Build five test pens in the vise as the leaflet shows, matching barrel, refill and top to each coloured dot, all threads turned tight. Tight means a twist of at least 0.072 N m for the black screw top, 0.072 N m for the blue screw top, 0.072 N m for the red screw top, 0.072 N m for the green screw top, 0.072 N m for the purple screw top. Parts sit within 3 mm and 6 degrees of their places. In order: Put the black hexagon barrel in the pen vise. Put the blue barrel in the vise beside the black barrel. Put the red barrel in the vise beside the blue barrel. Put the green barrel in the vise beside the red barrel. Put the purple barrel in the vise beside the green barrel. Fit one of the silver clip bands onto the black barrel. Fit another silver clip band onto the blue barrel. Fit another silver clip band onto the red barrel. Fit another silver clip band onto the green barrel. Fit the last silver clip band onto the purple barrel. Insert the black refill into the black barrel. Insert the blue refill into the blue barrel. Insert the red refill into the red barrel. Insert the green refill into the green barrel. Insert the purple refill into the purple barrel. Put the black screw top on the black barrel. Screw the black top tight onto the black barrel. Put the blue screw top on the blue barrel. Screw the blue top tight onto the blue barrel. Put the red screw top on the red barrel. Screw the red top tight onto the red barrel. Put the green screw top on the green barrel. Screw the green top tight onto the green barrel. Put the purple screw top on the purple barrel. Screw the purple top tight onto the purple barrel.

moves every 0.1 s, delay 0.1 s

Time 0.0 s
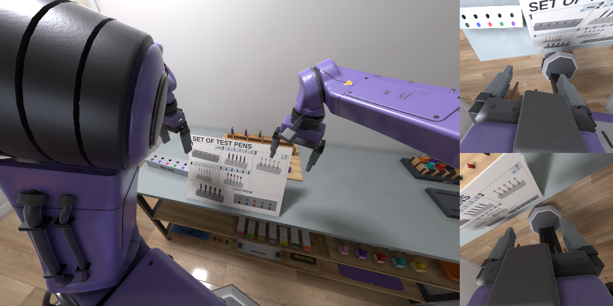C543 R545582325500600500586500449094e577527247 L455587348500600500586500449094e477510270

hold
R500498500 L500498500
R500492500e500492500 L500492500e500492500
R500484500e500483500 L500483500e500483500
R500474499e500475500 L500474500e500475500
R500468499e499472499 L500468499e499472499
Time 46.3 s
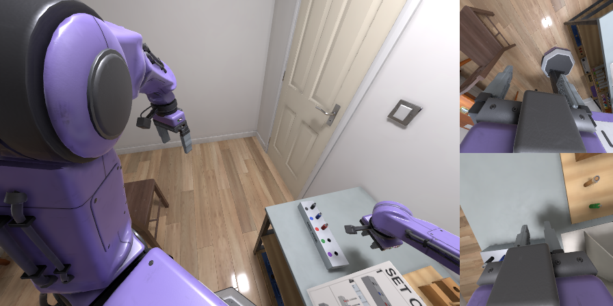C543 R636656291534594505514500401032e627571213 L455587348500600500586500449094e471507269

R558500458500499500500
R558499458
R557500457499499500500e502509459
R555500456
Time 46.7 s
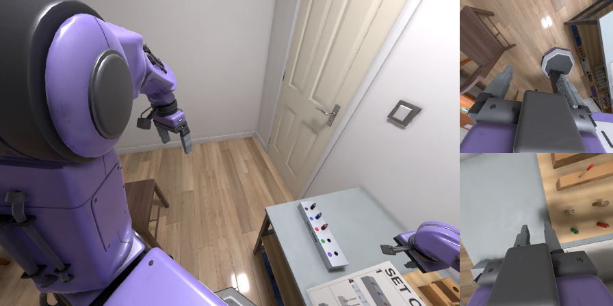C543 R658656276534594505516500401032e629572198 L455587348500600500586500449094e471507270

R553500454500498499500
R551500451
R550500449500498499500
R547501447
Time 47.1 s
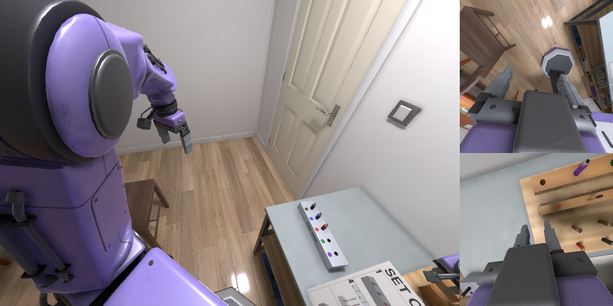C543 R673657262534594506517500402032e628575184 L455587348500600500586500449094e471507270

R546501446500499500500
R544501445500499500500
R544500444500498500500
R543501444
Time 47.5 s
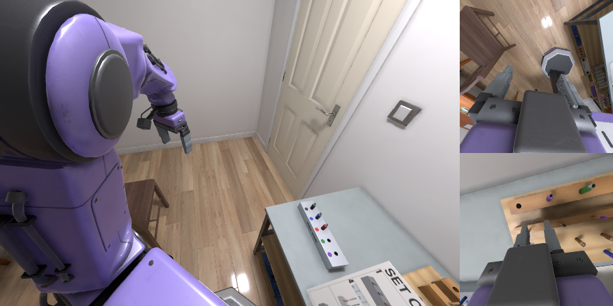C543 R688657243534594507519500402032e625577174 L455587348500600500586500449094e471507270

R543501444
R543501445500499500500
R539504450
R530509461500498499500
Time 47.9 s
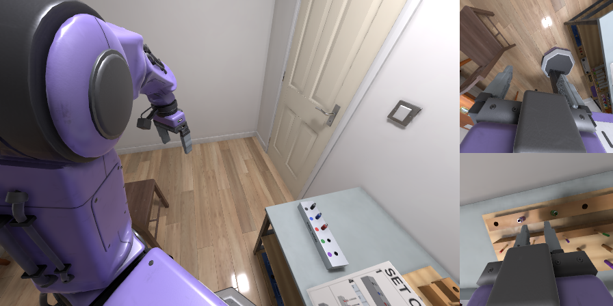C543 R703658225533594507520500402032e624578170 L455587348500600500586500449094e471507270

R519512475
hold
R504503496
hold
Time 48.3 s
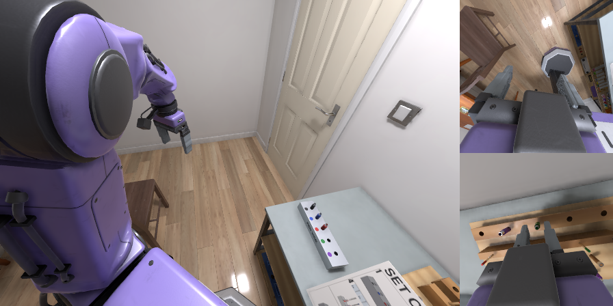C543 R708661219534594508522500402032e624578171 L455587348500600500586500449094e471507270

R500500500
hold
R500502500
R500511500
R500522501
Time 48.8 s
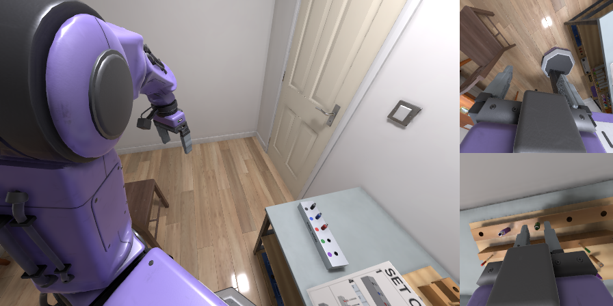C543 R708661219534594508522500402032e624578171 L455587348500600500586500449094e471507270

R499531500e505506515
R499531501e506507515
R499523499
R500511500500500500500
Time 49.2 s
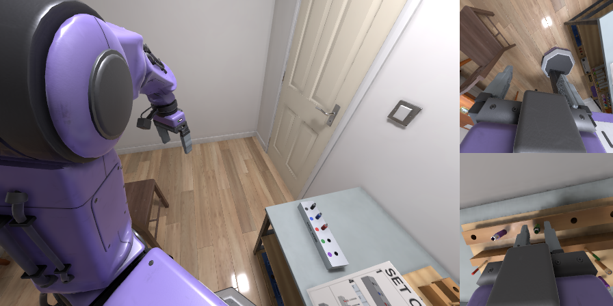C543 R708670219534594507522500402032e626580176 L455587348500600500586500449094e471507269

hold
hold
hold
hold
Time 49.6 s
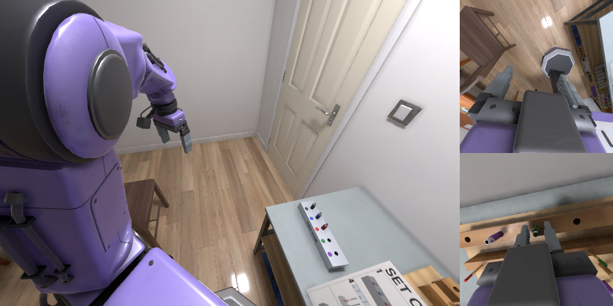C543 R708672219534594507522500402032e626580176 L455587348500600500586500449094e471507269

R500500501500500500468
hold
hold
hold
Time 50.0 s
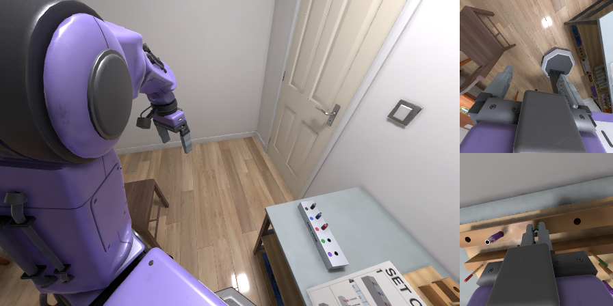C543 R708672219534594507522500402012e626580177 L455587348500600500586500449094e471507269

R500494500
R500481500
R500464500
R499447500
R497437502
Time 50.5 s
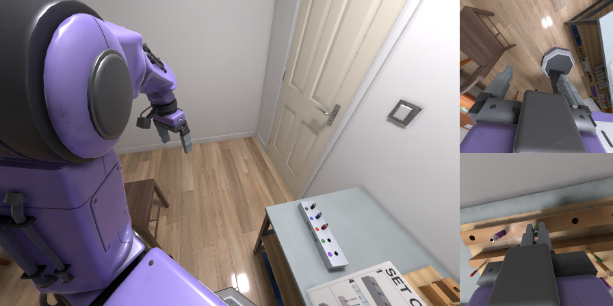C543 R708665219534594508522500402012e624578172 L455587348500600500586500449094e471507269

R493433505
R485438512
R472451523499501500500
R460466533499502500500
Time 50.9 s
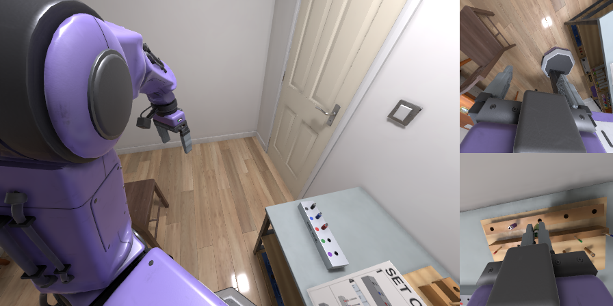C543 R705644221534594508522500402012e621579164 L455587348500600500586500449094e471507270

R452482540
R448493543500502501500
R446499545
R445501545500501501500
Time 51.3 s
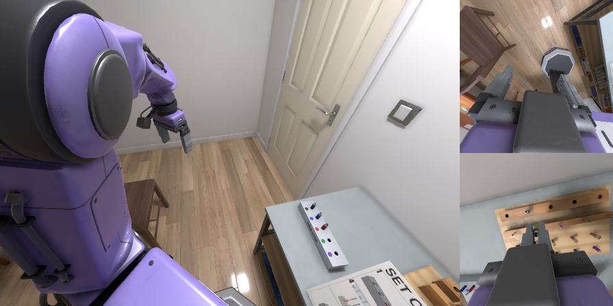C543 R689637234535594506519500402012e621579163 L455587348500600500586500449094e471507269

R444502545500501501500
R444502544500502501500
R445502545
R445501544500502500500
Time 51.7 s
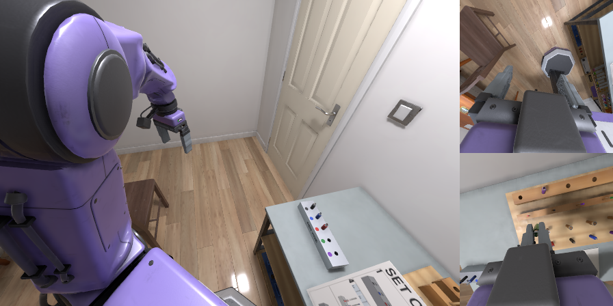C543 R671638249534594506518500402012e623577168 L455587348500600500586500449094e471507269

R445501544
R445501544500501500500e512490536
R446501544500501501500
R446502544500501501500
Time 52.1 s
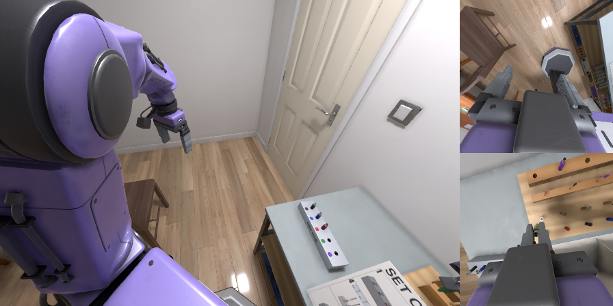C543 R653638263535594505516499401012e627573180 L455587348500600500586500449094e471507269

R446501544
R445501544501501500500
R446501544501502500500
R446501544e496486559
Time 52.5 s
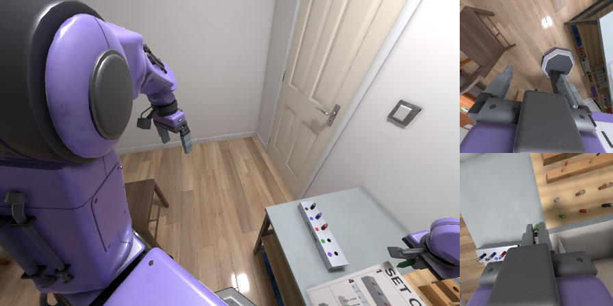C543 R635639278535594505515500401012e629568197 L455587348500600500586500449094e471507269

R446501544500502500500e492489561
R446503544e488493561
R447509542e484496560
R455521537501501501500e483502553
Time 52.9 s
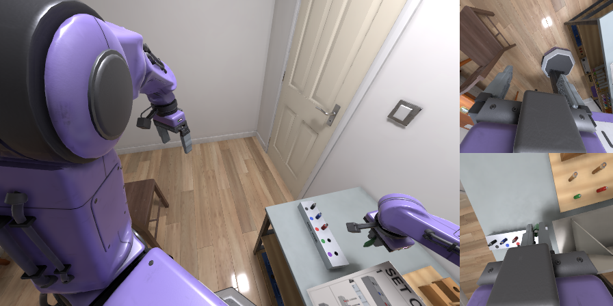C543 R617639293535594503512499401012e625565218 L455587348500600500586500449094e471507269

R468539526e486515542
R483548514e491523528
R493548505e496524515
R499535501
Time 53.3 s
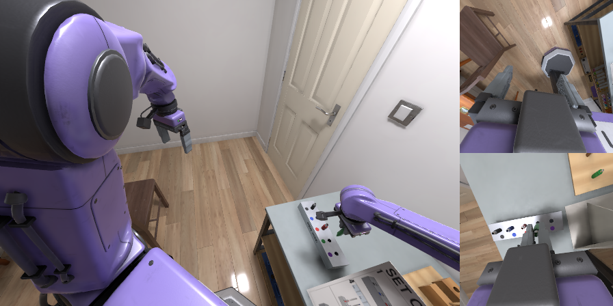C543 R606652301534594503511499401012e621570230 L455587348500600500586500449094e471507269

R501520499
hold
hold
hold
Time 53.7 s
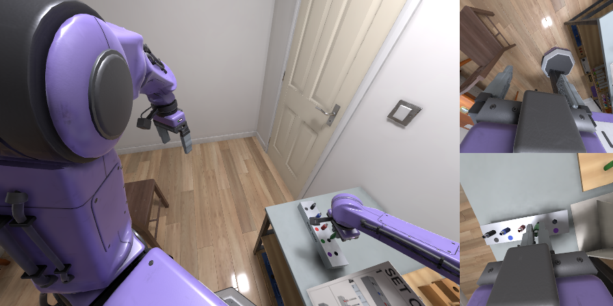C543 R606659302534594504511500401012e621573230 L455587348500600500586500449094e471507269

hold
R501509500
R500519500
R500529499
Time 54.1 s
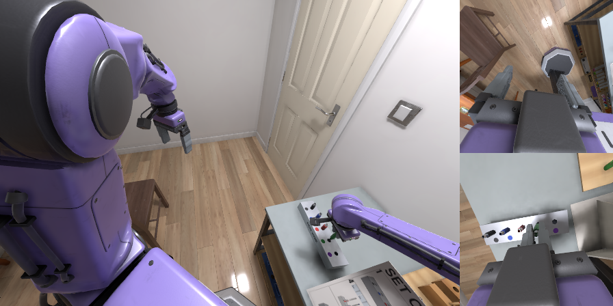C543 R606660302534594504511500401012e621574231 L455587348500600500586500449094e471507270

R500532500e497518507 Le500501500
R500530499e497519505
R500526500
R501516500
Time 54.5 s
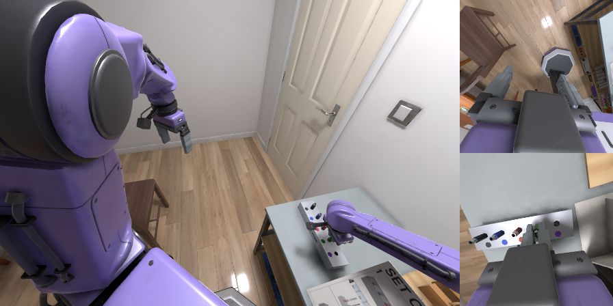C543 R606670301534594504511500401012e620579233 L455587348500600500586500449094e471507270

hold
hold
hold
hold
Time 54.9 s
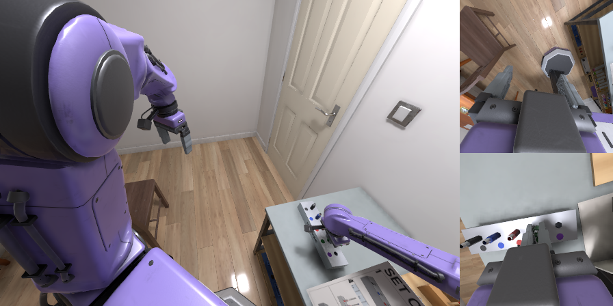C543 R606673301534594504511500401012e620581234 L455588348500600500586500449094e471507270

R501502500500500500520
hold
hold
hold
